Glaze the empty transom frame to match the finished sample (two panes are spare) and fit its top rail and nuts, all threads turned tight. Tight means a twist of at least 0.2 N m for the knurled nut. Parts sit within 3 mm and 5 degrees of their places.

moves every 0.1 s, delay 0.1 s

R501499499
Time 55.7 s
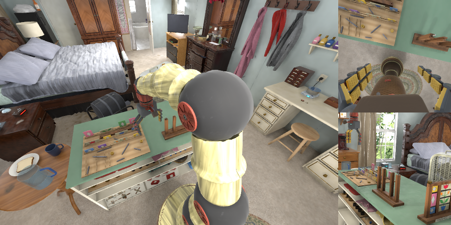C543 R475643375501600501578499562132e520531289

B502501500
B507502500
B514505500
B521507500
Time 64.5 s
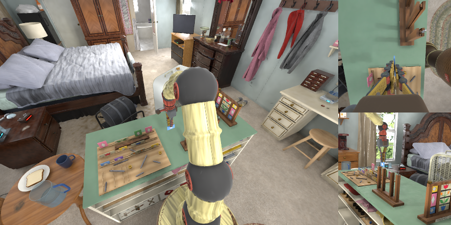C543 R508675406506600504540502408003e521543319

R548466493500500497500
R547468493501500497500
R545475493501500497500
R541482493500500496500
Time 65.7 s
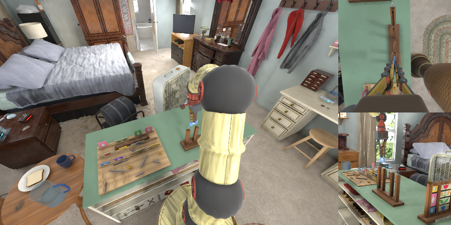C543 R545658402514599507540501408003e531537306

hold
hold
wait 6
R499506498
R499513498499501499500
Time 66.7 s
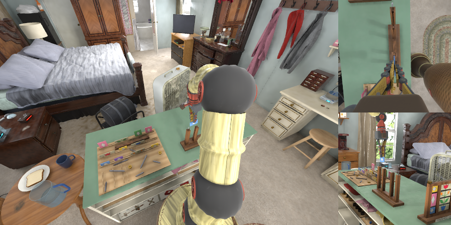C543 R545658402514599507540501408003e531537306

R500517498
R500515499499500499500
R500508498
hold
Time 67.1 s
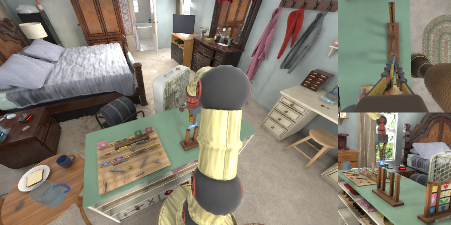C543 R545665401515599505540499408003e531538310

hold
R500498498
hold
hold
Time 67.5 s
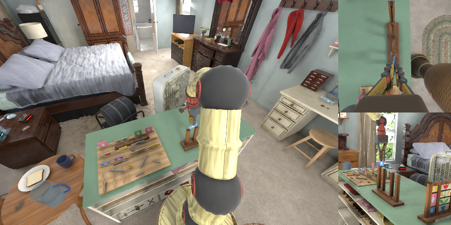C543 R545666401515599505540499408003e531539310

hold
hold
R500498499
R500499500
R499501500
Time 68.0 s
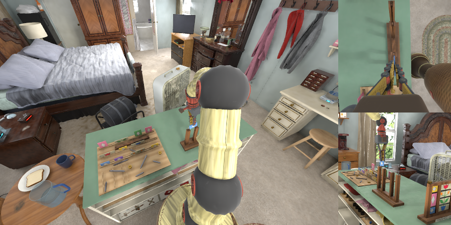C543 R545666402515599505540499408003e531539310

R499503499
R500504498
R500505498
R499503498
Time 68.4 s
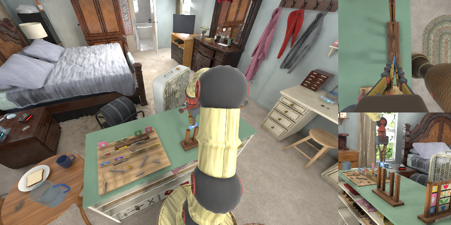C543 R545667402515599505540499408003e531539311

R499501498500500501500
R500500499499500505500
R502501500497500508500
R503502500496500509500
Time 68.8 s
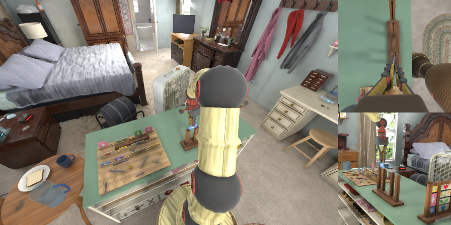C543 R545669402512599504540499408003e532540313

R503505500497500508500
R502512499499500505500
R501521499
R500534499
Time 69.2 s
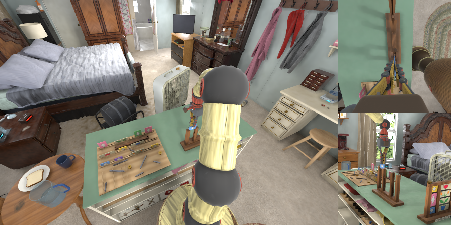C543 R546672402501600499540499408003e535542317

R500546499
R500553499
R500554500
R500547500
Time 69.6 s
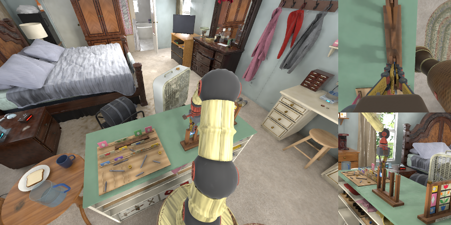C543 R546691403501600498540498408003e537549328

R499539499
R499529499
R500519499
R500509499
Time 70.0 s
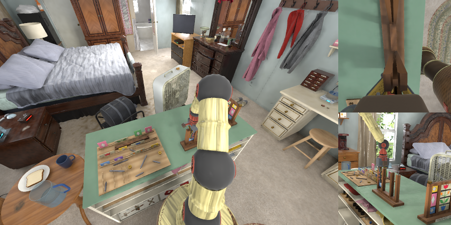C543 R546709402501600499540499408003e538558337

hold
hold
hold
hold
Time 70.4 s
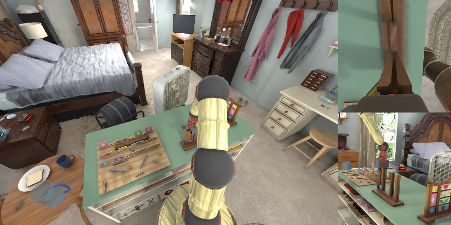C543 R546712402501600500540499408003e538559338

R500498500500500500518
hold
hold
hold
hold
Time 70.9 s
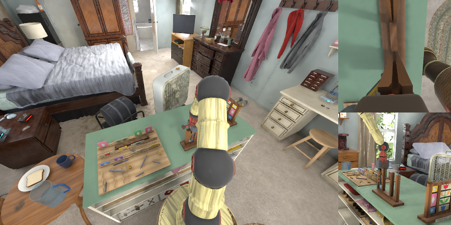C543 R546712402501600499540499408003e538559339

hold
R500498497
hold
hold
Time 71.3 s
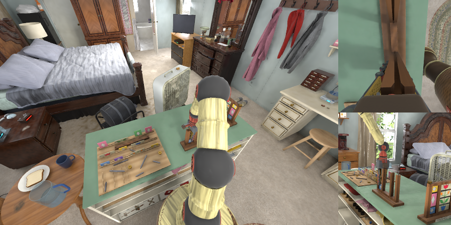C543 R546712402501600499540499408024e538559338

hold
hold
R499493499
R499487498
R500477498
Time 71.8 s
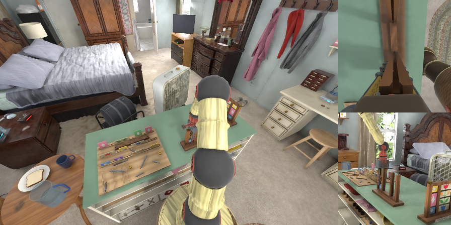C543 R546711402501600499540499408024e538559338

R500468498
R500457499
R500449499
R500444499
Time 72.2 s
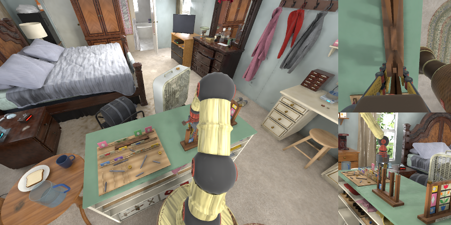C543 R546699402501600500540500408024e537552331

R500443499
R500443499
R500442499
R500442499
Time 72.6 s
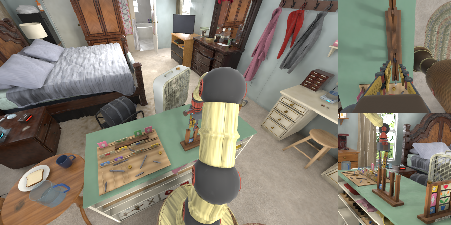C543 R546675402501600500540500408024e536543318

R499442499
R499444499
R498447498
R495459495499502500500
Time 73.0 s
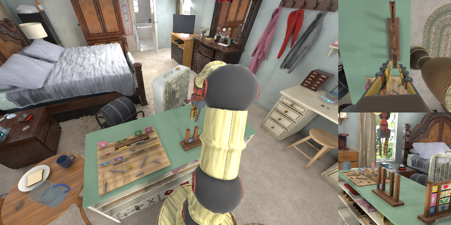C543 R546652403501600500540500408024e534537308

R490472493499503500500
R483492489499504501500
R478509486500506501500
R473525482500508500500
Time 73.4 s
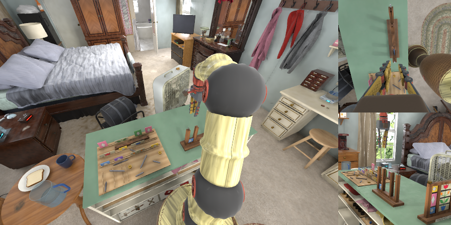C543 R542640400501600500536499407024e532534302

R470534480500508500500
R468539479500509500500
R469540479500509501500
R469540479500509501500
